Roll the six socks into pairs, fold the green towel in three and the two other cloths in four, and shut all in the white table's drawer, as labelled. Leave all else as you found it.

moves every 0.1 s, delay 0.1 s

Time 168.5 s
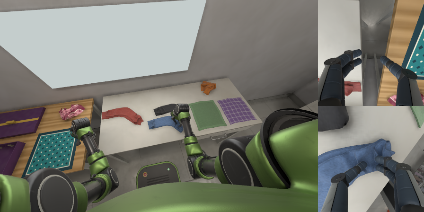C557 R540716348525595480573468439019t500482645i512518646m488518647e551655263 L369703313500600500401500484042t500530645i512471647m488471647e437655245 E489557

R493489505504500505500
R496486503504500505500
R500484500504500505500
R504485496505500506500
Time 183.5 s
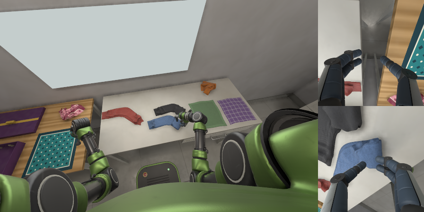C557 R542706347486598511577518439027t500477645i512521646m488522646e550655245 L369703313500600500401500484042t500530645i512471647m488471647e436655246 E489557

R504507497495496493500
R504508497495496493500
R503509497495496494500
R502509498496497495500
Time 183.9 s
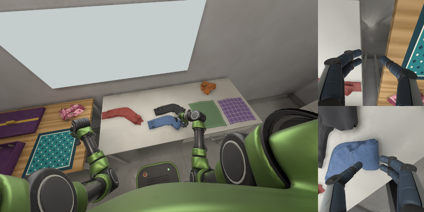C557 R543708346492599506581510442039t500471645i512527646m488528646e550655246 L369703313500600500401500484042t500530645i512471647m488471647e436655246 E489557

R501509498497498495500
R501510498498499496500
R501510498498500497500
R501510499498500498500
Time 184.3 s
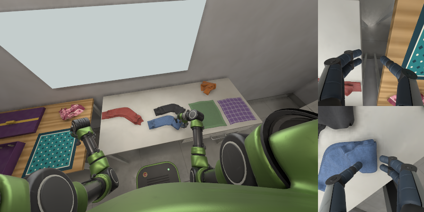C557 R544712346497600502582504443039t500471645i512528646m488528646e551655248 L369703313500600500401500484042t500530645i512471647m488471647e436655246 E489557

R501510499498500498500
R501510499499500498500
R500509499
R500508499500500499500
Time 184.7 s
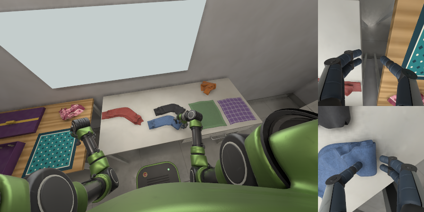C557 R544716345500600500582500443039t500471645i512528646m488528646e551655249 L369703313500600500401500484042t500530645i512471647m488471647e436655246 E489557

R500506499
hold
hold
hold
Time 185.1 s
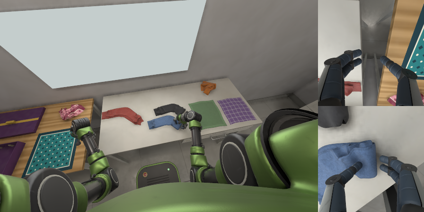C557 R544717345500600500582500443039t500471645i512528646m488528646e551655249 L369703313500600500401500484042t500530645i512471647m488471647e437655246 E489557

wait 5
Rt500501500i500499500m500499500
Rt500505500i500495500m500495500
hold
Rt500505500m500495500
Rt500505500i500496500m500495500
Rt500505500i500496500m500495500
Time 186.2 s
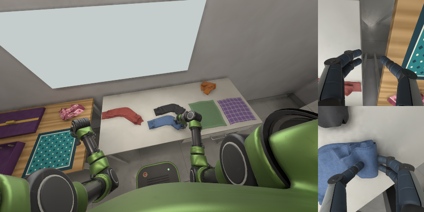C557 R544717345500600500582500443029t500477645i512523646m488522646e551655249 L369703313500600500401500484042t500530645i512471647m488471647e437655246 E489557

Rt500505500i500496500m500495500
Rt500505500i500496500m500495500
Rt500505500i500496500m500495500
Rt500505500i500496500m500495500
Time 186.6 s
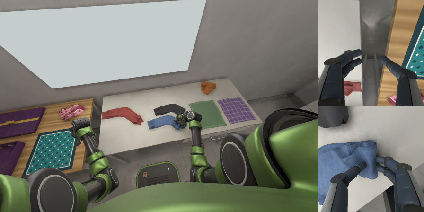C557 R544717345500600500582500443019t500482645i512519646m488517646e551655249 L369703313500600500401500484042t500530645i512471647m488471647e436655246 E489557

Rt500505500i500496500m500495500
Rt500505500i500496500m500495500
Rt500505500i500496500m500495500
Rt500505500i500495500m500495500
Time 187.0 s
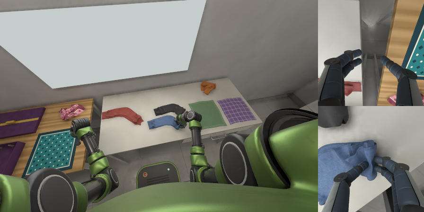C557 R544717345500600500582500443008t500487646i512514646m488511647e551655249 L369703313500600500401500484042t500530645i512471647m488471647e437655246 E489557

Rt500506500i500495500m500495500
Rt500506500i500495500m500494500
Rt500502499i500494500m500493499
Ri500493499m500492498
Ri500492499m500491498
Ri500492499
Ri500492499m500497499
Rt500506498i500496498m500495498
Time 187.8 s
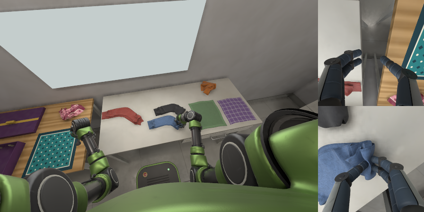C557 R544717345500600500582500443004t500485647i512507648m488506648e551655250 L369703313500600500401500484042t500530645i512471647m488471647e436655246 E489557

Rt500516493i500489494m500488494
Rt500525487i500482490m500480490
Rt500529483i500478488m500476487
Rt500529484
Rt500528485
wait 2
R500497500
R498493501
R497489502
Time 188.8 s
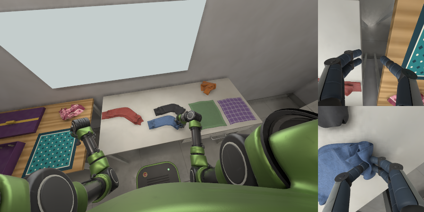C557 R544717345500600500582500443001t500488646i512506647m488506648e551655249 L369703313500600500401500484042t500530645i512471647m488471647e436655246 E489557

R495486503
R494485504
R493484505
R492485505
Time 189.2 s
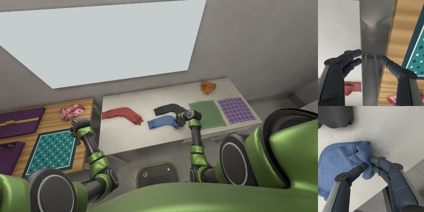C557 R542713346500600500582500443001t500488646i512506647m488506648e551655250 L369703313500600500401500484042t500530645i512471647m488471647e436655246 E489557

R492485505499500499500
R491486505498500498500
R490486506497500496500
R489487507495500494500
